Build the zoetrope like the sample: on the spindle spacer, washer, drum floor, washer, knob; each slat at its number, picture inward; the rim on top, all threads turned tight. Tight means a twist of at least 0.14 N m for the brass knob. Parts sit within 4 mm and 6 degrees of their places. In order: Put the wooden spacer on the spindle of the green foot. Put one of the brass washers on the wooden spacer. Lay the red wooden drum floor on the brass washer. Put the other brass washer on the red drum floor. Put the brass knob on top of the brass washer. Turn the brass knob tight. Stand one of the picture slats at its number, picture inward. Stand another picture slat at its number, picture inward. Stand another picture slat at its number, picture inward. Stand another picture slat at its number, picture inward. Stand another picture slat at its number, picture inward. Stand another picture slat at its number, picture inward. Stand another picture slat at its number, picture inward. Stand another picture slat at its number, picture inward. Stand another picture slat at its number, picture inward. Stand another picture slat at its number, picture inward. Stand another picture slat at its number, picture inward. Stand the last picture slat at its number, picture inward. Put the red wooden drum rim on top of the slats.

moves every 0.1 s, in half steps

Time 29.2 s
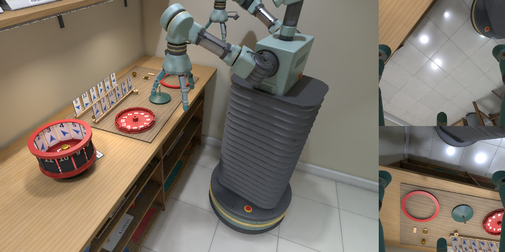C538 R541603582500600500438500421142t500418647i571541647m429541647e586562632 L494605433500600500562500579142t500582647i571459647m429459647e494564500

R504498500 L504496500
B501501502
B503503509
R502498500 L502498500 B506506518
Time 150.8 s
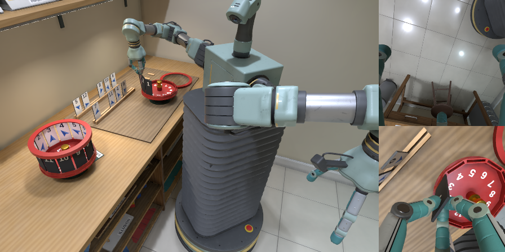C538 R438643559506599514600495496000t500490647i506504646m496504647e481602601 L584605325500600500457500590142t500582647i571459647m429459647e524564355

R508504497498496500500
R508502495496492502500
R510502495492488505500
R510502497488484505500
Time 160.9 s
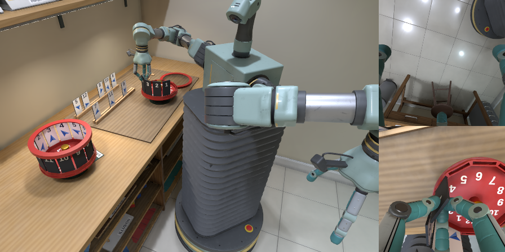C538 R444648550496600499586504551000t500489646i505504645m495504646e488607604 L584605325500600500457500590142t500582647i571459647m429459647e524564355

R502498500t500508496i491494494m509494494
Rt500500499i499500500m501500500
Rt500499500i501501500m499501500
R502494502t500498500i502501500m498501500
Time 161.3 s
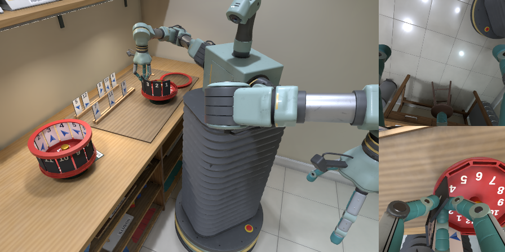C538 R444648550496600499586504551004t500487646i507506646m493505646e488607604 L584605325500600500457500590142t500582647i571459647m429459647e524564355

R502482502t500497499i503501499m497501499
R502468500t500492500i508504500m492504500
R500440498t500485500i515508500m485508500
R493420495500502500500t500489501i513507501
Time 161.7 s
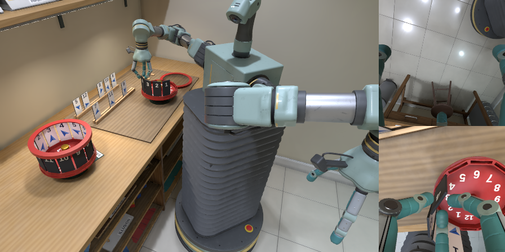C538 R443643550496600499586504551027t500476646i517511646m483510646e487606604 L584605325500600500457500590142t500582647i571459647m429459647e524564355

R475418486500508500500t500494500i509505501m491505501
R449432473500514498500
R416456456500524498500
R384476439500532498500i501500500m499500500
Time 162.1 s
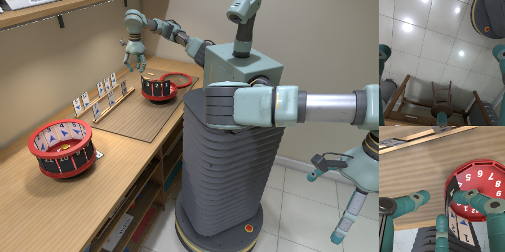C538 R434633546497600499590503543038t500473646i523514646m477514647e479600599 L584605325500600500457500590142t500582647i571459647m429459647e524564355

R361490427500540498500i501500500m499500500e391432414
R346496420500544498500
R342496418500546500500
R340498419500546500500
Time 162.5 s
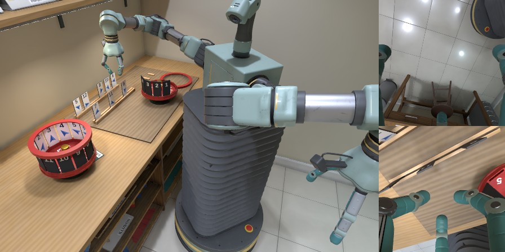C538 R410632534499600500598501521039t500473646i524514646m476514647e462590585 L583605325500600500457500590142t500582647i571459647m429459647e524564355

R340500417500546500500
R340506419500546500500
R350520424500546502500
R363538430500544502500
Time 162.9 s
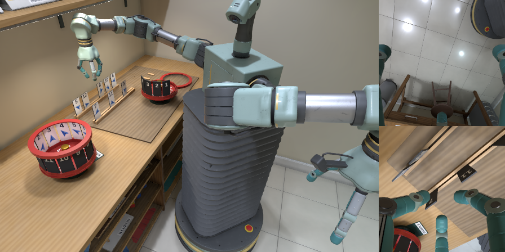C538 R385634521500600500600500497039t500473646i524514646m476514647e446585562 L584605325500600500457500590142t500582647i571459647m429459647e524564355

R382566439500544502500
R401594449500542500500
R420614459500540500500
R441622473500532500500
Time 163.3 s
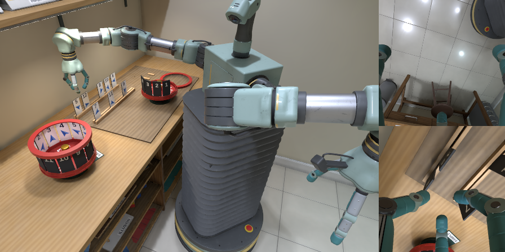C538 R369648513501600500597499474039t500473646i524514646m476514647e436592539 L584605325500600500457500590142t500582647i571459647m429459647e524564355

R462612483500522502500
R481588494500514502500
R494558499
hold
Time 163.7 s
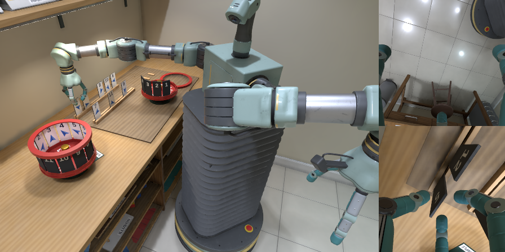C538 R365661511501600500594499467039t500473646i524514646m476514647e434601528 L584605325500600500457500590142t500582647i571459647m429459647e524564355

R504512502
hold
hold
hold
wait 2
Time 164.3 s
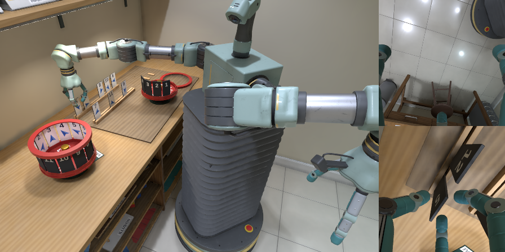C538 R365663511500600500594500467039t500473646i524514646m476514647e434602528 L584605325500600500457500590142t500582647i571459647m429459647e524564355

R506496503
R508496503
hold
hold
